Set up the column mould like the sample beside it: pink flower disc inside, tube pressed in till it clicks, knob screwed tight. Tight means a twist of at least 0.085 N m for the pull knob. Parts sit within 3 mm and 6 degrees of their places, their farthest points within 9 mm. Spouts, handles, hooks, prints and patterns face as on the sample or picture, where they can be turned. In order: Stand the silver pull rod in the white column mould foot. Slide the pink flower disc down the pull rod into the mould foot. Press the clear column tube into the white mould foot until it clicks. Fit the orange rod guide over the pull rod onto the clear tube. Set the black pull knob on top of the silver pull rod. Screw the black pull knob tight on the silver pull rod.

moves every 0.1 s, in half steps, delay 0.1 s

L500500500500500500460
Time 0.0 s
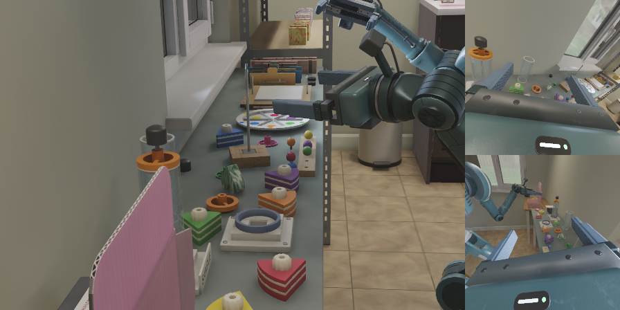C518 R561544620469508405409470528110e636585658 L521555485423508564562483577110e613607459

L493500526500500500460
L481498565500500500460
L474498595500500500463
L472498603
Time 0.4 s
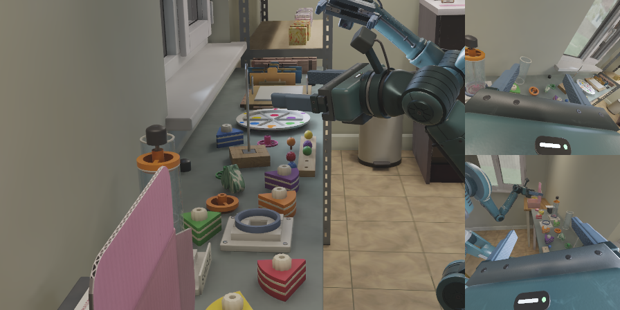C518 R561544620469508405409470528110e636585658 L519555493423508564562483577083e611607460

L474502604495498493500e449500523
L474508604488496484500e429490519
L478510604482494479500e414480517
L482512602480494478500e405474524
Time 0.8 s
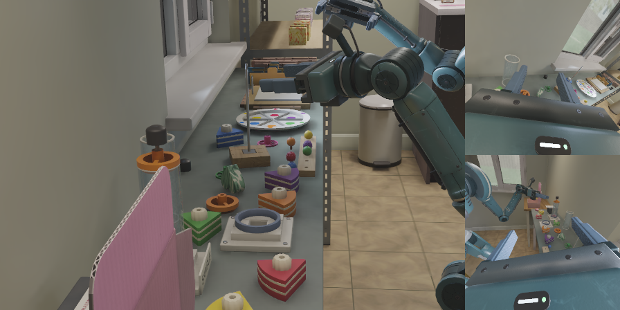C518 R561544620469508405409470528110e636585658 L513556515423516561559484579059e601607464

L487512600480492478500e402470539
L491512602481492476500e403466555
L497510603479492475500e406462570
L503510604478494477500e413456578
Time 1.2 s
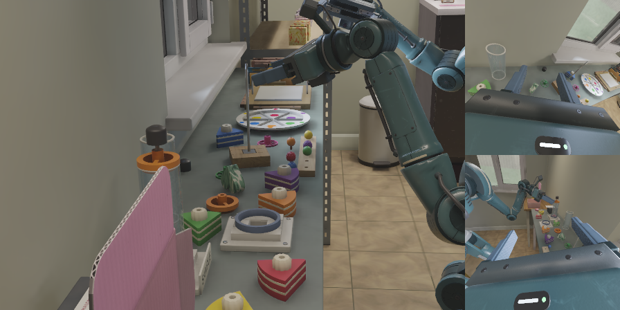C518 R561544620469508405409470528110e636585658 L510558536424537553552486584059e581601472

L508510604480494478500e415442566
L510510605481494476500e415426552
L511510603481494476500e420414552
L513510602481496476500e430410563
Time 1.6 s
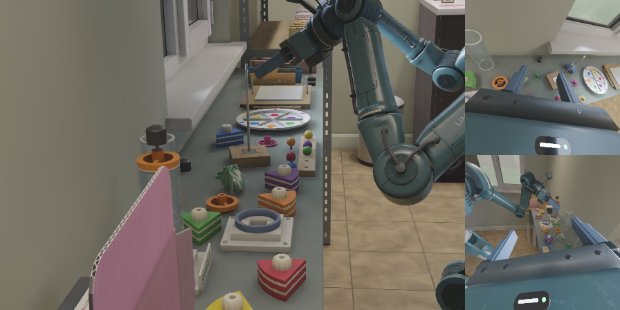C518 R561544620469508405409470528110e636585658 L511560557429556542545490589059e563590486

L513510602481496476500e441408573
L509508602479494475500e451404578
L503508604478494477500e464400585
L499508604480494478500e478400588
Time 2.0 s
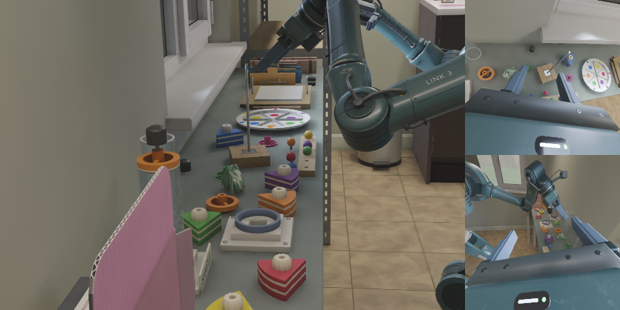C518 R561544620469508405409470528110e636585658 L513561578437572530539496592059e550571500

L498508576487496482500e490426565
L499504536
L501502507500502496500
hold
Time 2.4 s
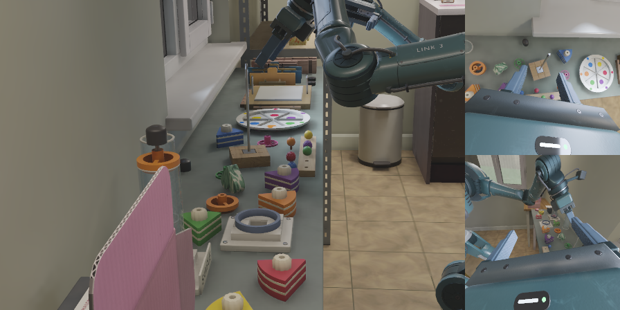C518 R561544620469508405409470528110e636585658 L512562590444580521536500593059e547555513

L501500503
hold
L500502500500500500468
L485520510e497492496
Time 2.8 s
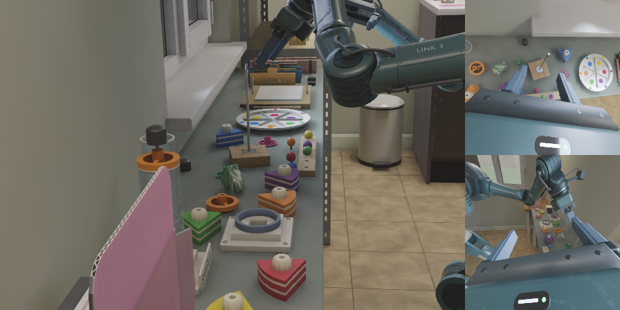C518 R561544620469508405409470528110e636585658 L512562591444580522537500593059e547555514

L463548528e499494502
L450564534
L453564529
L463552519
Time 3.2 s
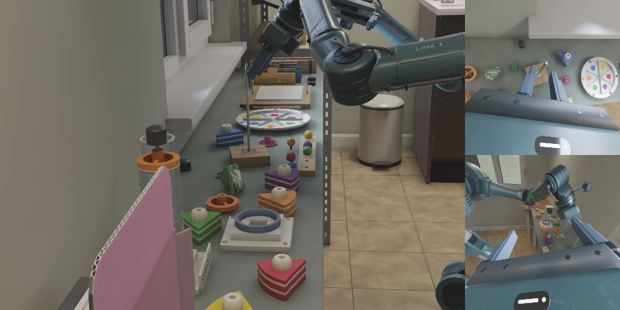C518 R560544620469508405409470528110e636585658 L505572596444580521537500593027e547555515

L473540513
L485524508502500501500
L494510503
hold
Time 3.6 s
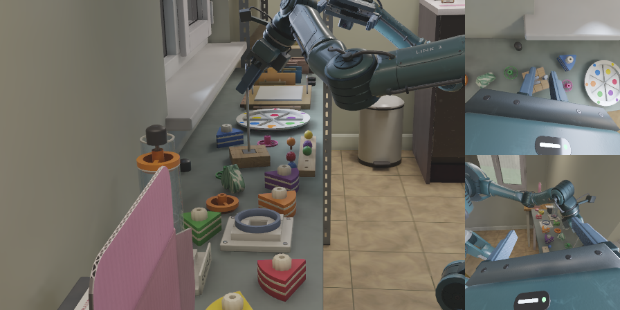C518 R561544620469508405409470528110e636585658 L500579598444580522537500593027e548558517

hold
L500500500500500500472
hold
hold
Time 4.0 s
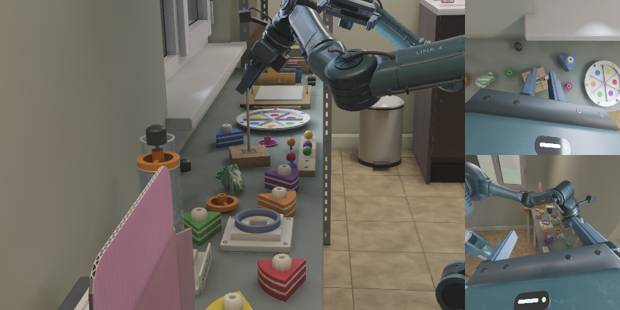C518 R561544620469508405409470528110e636585658 L500579598444580522537500593018e548558516

hold
hold
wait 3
L500480500
L501460494
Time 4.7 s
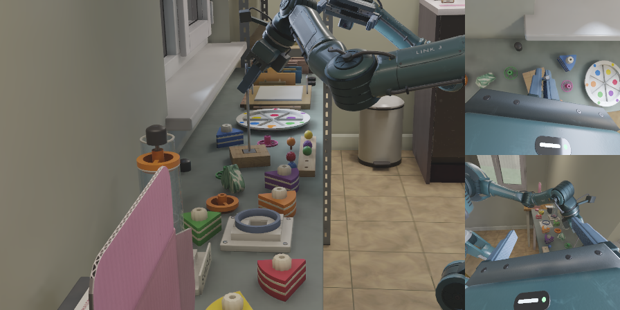C518 R561544620469508405409470528110e636585658 L500579598444580522537500593006e548558517

L502452462
L503460427
L503470402
L504476395
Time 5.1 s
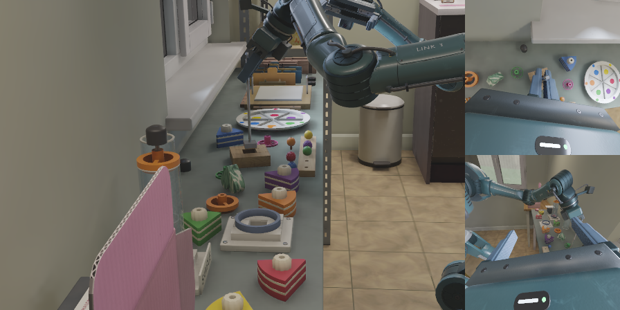C518 R561544620469508405409470528110e636585658 L500571591444580522537500593006e547556511

L502482394500502500500
L500484394500504500500
L498486393500506500500
L498488393500508500500
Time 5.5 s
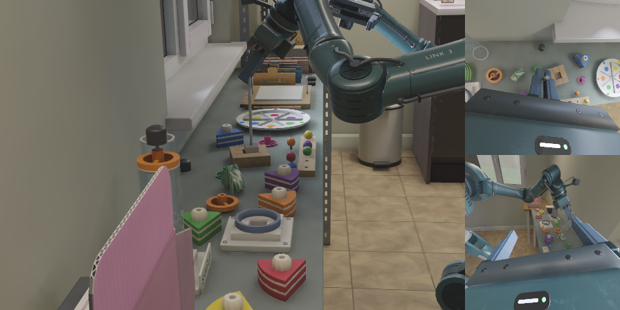C518 R561544620469508405409470528110e636585658 L501567569444580523538499593006e546557491

L496492393499510502500
L495496395499512502500
L495502395498512499500
L497504394500510500500
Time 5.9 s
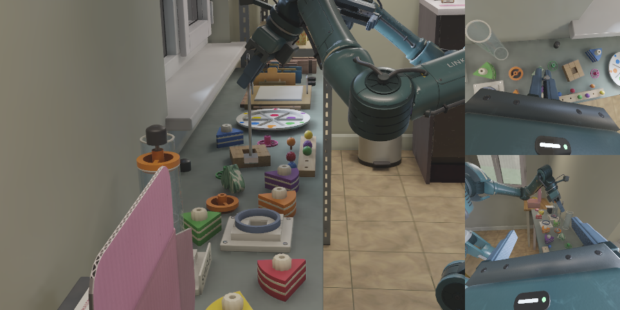C518 R561544620469508405409470528110e636585658 L500566547446580527544500590006e551557469

L499508395500510500500
L502510394500512500500
L504512395500512500500
L508514396500510500500
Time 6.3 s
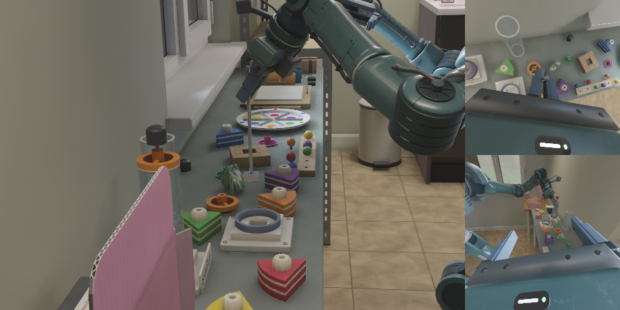C518 R561544620469508405409470528110e636585658 L500567525449580531552500586006e562555449

L514514397498510499500
L517510405498508499500
L512504439
hold
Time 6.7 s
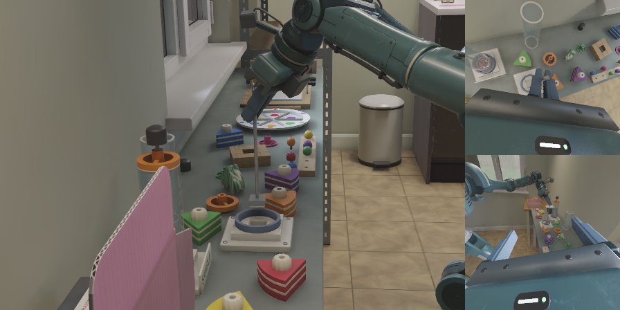C518 R561544620469508405409470528110e636585658 L503570504451580535558500582006e579546432

L501500498500500500500
hold
hold
hold
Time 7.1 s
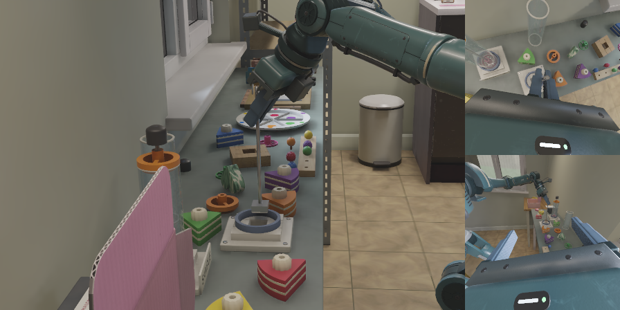C518 R560544620469508405409470528110e636585658 L504570501451580535558500581006e582544430

hold
L496516495
L493532492
L493538492
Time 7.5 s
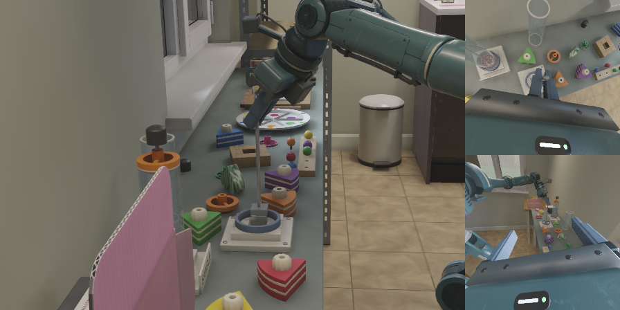C518 R561544620469508405409470528110e636585658 L503572500451580535558500582006e582544430

L497530496
L500524500
L503522499
L501516498
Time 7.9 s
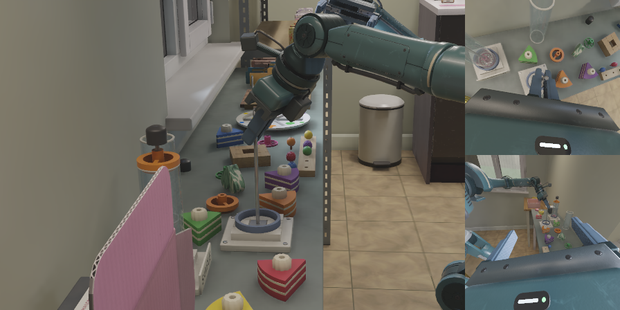C518 R561544620469508405409470528110e636585658 L502578500451580535558500581006e583543429

L500506500
hold
hold
L500500500500500500520
hold
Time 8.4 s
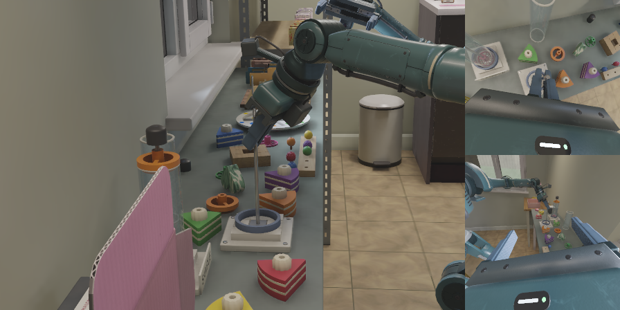C518 R561544620469508405409470528110e636585658 L503580500451580535558500581006e583543429

hold
hold
hold
hold
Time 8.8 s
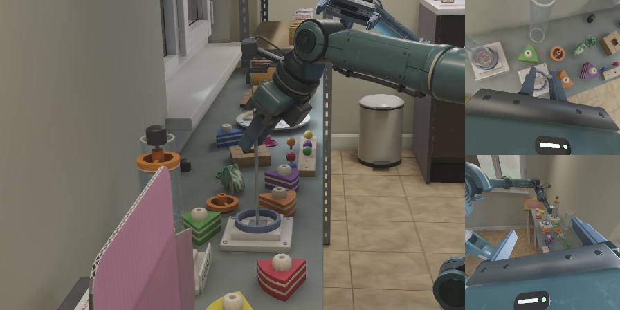C518 R561544620469508405409470528110e636585658 L503580500451580535558500581026e583543429

hold
hold
hold
L524464485500500500529
L550430475
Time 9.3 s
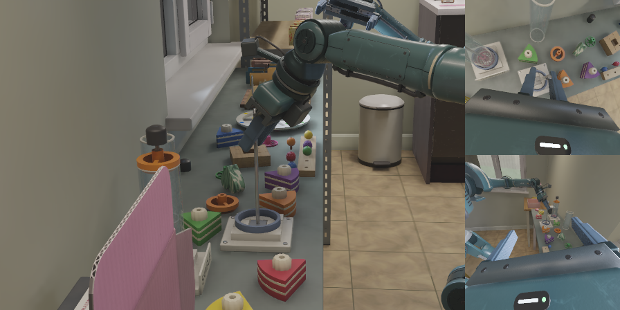C518 R561544620469508405409470528110e636585658 L503580500451580535558500581026e583543429

L574428494
L582456533
L575490567
L561512589500502500500
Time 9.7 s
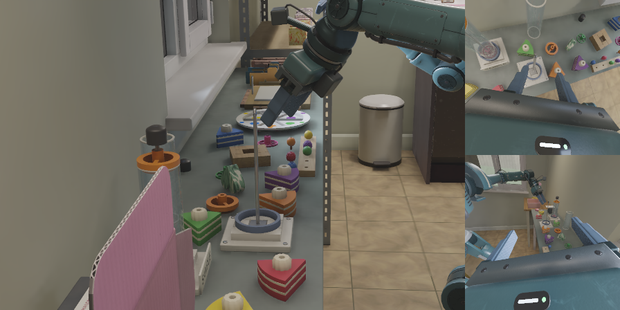C518 R561544620469508405409470528110e636585658 L516567500451580535558500582055e592533425

L542526604500506500500
L527530610502510501500
L515532612502510501500e408594575
L506534612502510501500
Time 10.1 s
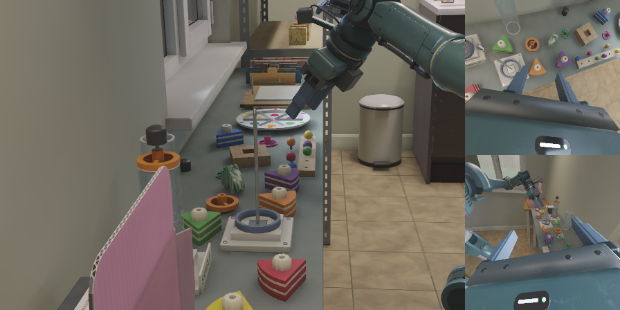C518 R560544620469508405409470528110e636585658 L525571520452579537561500579055e578548433

L496532614502510501500
L489532614502510501500
L483532613504510502500
L481532612504510502500
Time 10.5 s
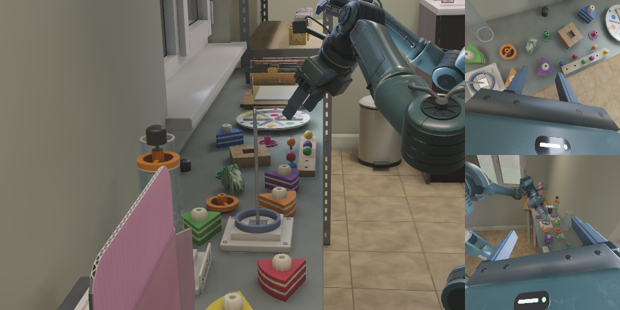C518 R560544620469508405409470528110e636585658 L525578544454579541566500575055e562563453

L477532610504512502500
L476530612504512502500
L476532612503510504500
L476532612503510504500
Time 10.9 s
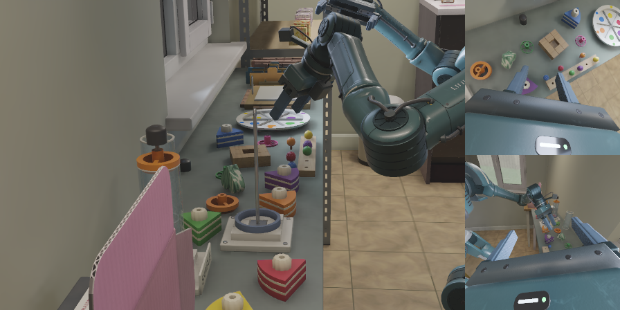C518 R561544620469508405409470528110e636585658 L520585567456578546572499570055e554571473

L479534611504510502500
L479534611504510502500
L484536611504510502500
L486536611504510502500
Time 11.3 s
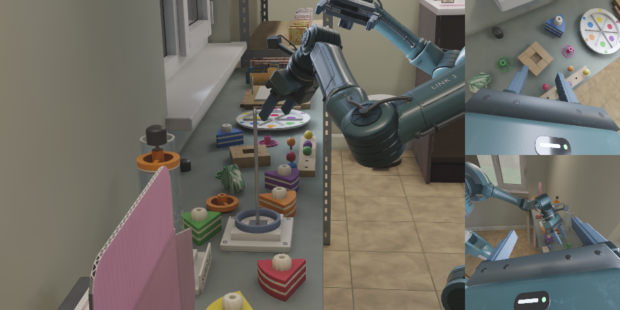C518 R561544620469508405409470528110e636585658 L516592590459576549576500565055e552574493

L491538611504510502500
L493538610504510502500
L498540610504510502500
L502540603504510502500
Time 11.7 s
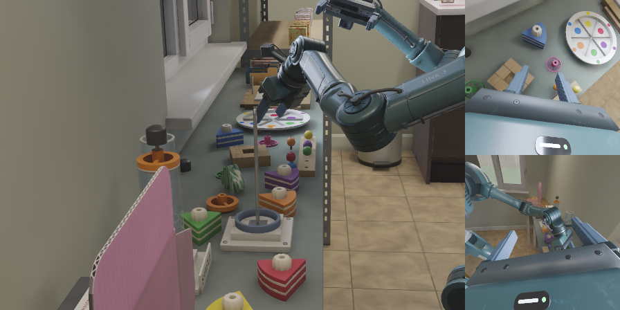C518 R561544620469508405409470528110e636585658 L514600613461575553581500559055e554574513

L501526566
hold
hold
hold
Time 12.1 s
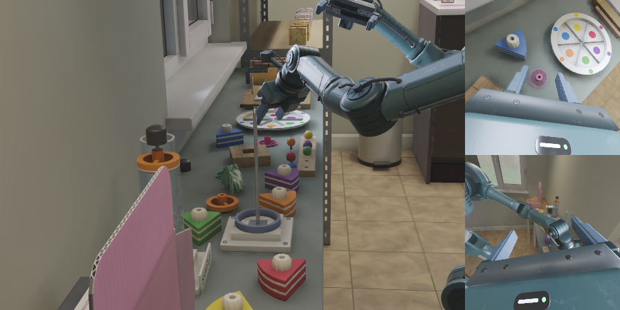C518 R561544620469508405409470528110e636585658 L514605628463575556584500555055e557573526

hold
hold
L494534506500500500479
L491564513
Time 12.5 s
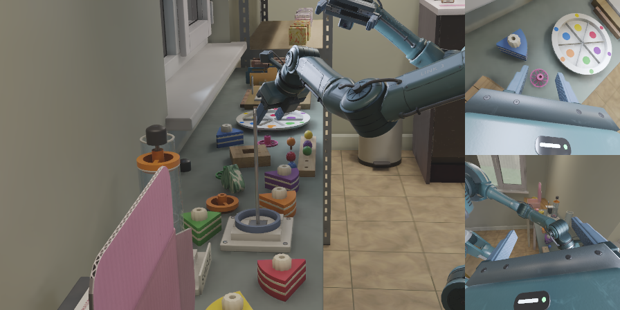C518 R561544620469508405409470528110e636585658 L514605628463574556584500555054e557573526

L494568511
L497544505
L498524499
hold
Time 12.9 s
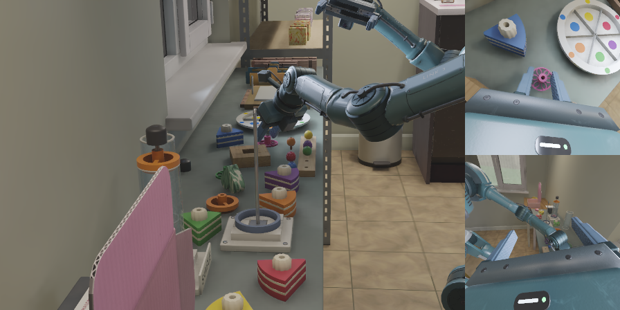C518 R561544620469508405409470528110e636585658 L513617629463574556584500555034e560576529

hold
hold
L500500500500500500475
hold
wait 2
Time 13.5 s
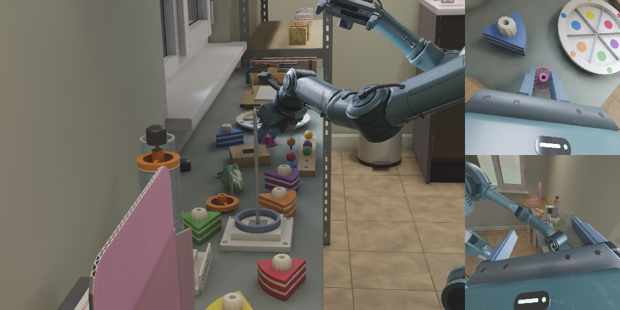C518 R561544620469508405409470528110e636585658 L513618629463574556584500555028e561576529

hold
hold
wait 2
L500460482500494500500
L499424459500490500500
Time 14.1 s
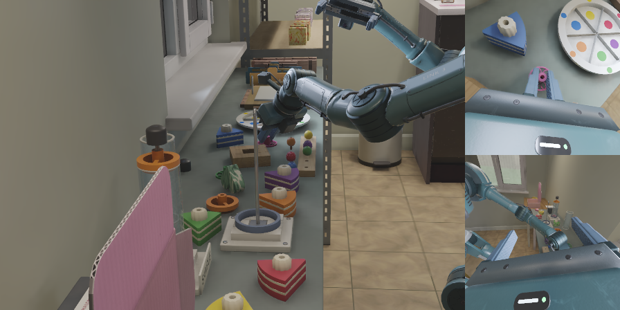C518 R561544620469508405409470528110e636585658 L513617629463574556584500555016e561576529

L497412430500484500500
L496428410498482499500
L497438396498480499500
L497442392498478499500
